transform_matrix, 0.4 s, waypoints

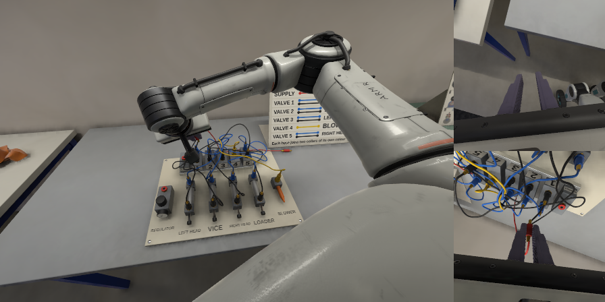R 539 -148 183, 56 -34 -75, 29 93 -21, 13. L 268 460 195, 34 0 -94, 0 -100 0, 27. Base. Head -30 45. Camera 140 -40 511, 61 -35 -71, -50 -87 0
right matrix: -0.776 0.287 0.561 0.539 0.098 0.934 -0.342 -0.148 -0.623 -0.211 -0.753 0.183; gripper: 0.013
left matrix: 0.939 -0.002 0.344 0.268 -0.002 -1.000 0.000 0.460 0.344 -0.001 -0.939 0.195; gripper: 0.027
base: 0.000 0.000 0.000
head: -0.523 0.785

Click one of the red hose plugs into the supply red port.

right matrix: -0.659 0.379 0.650 0.564 0.259 0.925 -0.277 -0.096 -0.706 -0.014 -0.708 0.128; gripper: 0.000
left matrix: 0.939 -0.002 0.345 0.268 -0.002 -1.000 -0.001 0.460 0.345 0.000 -0.939 0.195
